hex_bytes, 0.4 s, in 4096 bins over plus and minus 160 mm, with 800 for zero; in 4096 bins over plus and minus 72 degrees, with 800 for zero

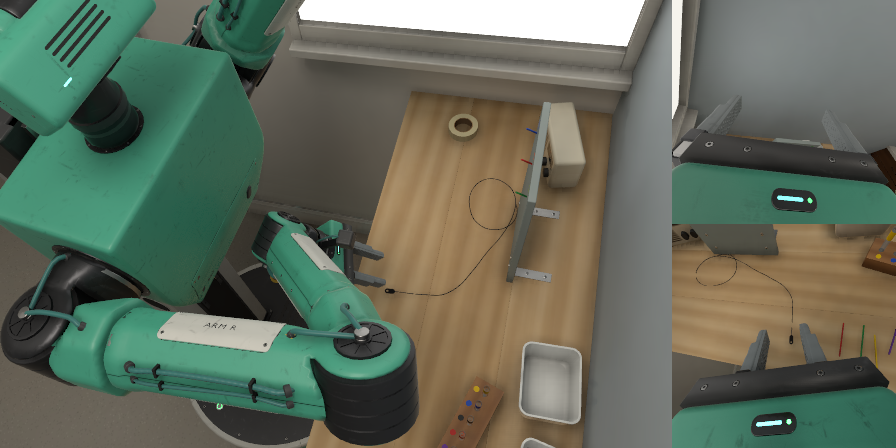R -72 916 417, 68 73 4, 2 3 -100, 42. L 209 559 715, 75 25 -61, -49 -41 -77, 110. Camera 1829, -14 86 49, 99 16 0

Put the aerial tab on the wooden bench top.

8068027F08008008009ED800800801800800800000
